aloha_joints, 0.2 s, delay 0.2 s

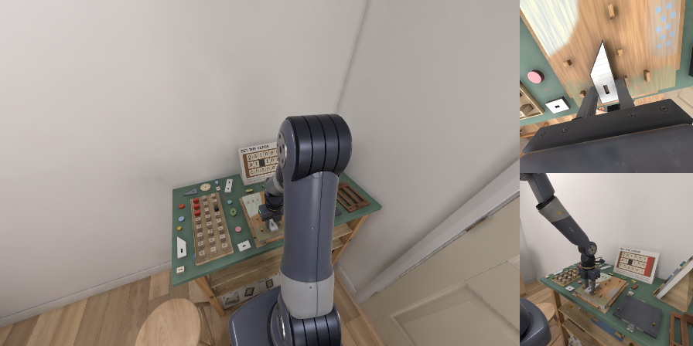R joints 13 30 111 0 39 -13, 396 -74 51, 0 0 -100, 0 -100 0, 35. Torso joints 517. Base. Camera 20 124 702, 71 -26 -65, -35 -94 0
[0.220, 0.519, 1.937, 0.008, 0.687, -0.224, 0.32, 0.517, 0.000, 0.000, 0.000]

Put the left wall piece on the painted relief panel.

[0.220, 0.535, 1.939, 0.009, 0.666, -0.225, 0.00, 0.517, 0.000, 0.000, 0.000]
